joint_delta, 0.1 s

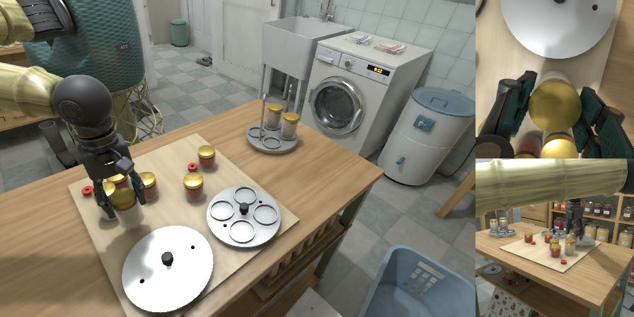R joints 113 63 61 99 94 76 -125, 764 -454 118, 10 -3 -99, -36 -93 -1, 54. Torso joints 631. Base. Camera 1171 -624 565, -41 64 -65, 82 57 3

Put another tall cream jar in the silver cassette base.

R518473509514518517526491 B500500500
